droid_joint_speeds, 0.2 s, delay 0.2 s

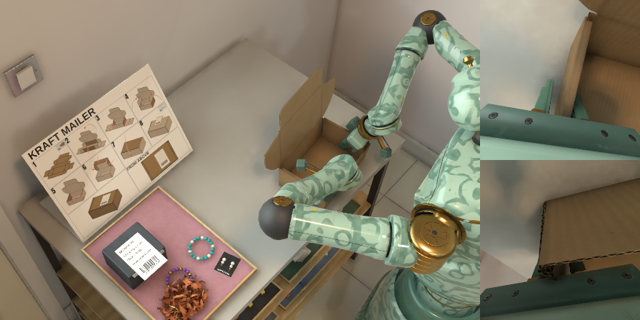R joints 106 29 -118 129 -159 93 -97, 450 -115 25, 47 -5 -88, 2 100 -4, 24. L joints 106 30 -118 129 -159 93 -97, 451 118 24, 46 4 -88, 3 -100 -3, 24. Torso joints 239. Base. Camera 52 969 1463, 34 -48 -81, -81 -59 0

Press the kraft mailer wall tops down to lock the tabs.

[0.00, 0.00, 0.00, 0.00, 0.00, 0.00, 0.00, 0.78, 0.00, 0.00, 0.00, 0.00, 0.00, 0.00, 0.00, 0.78, 0.000, 0.000, 0.000, 0.00]
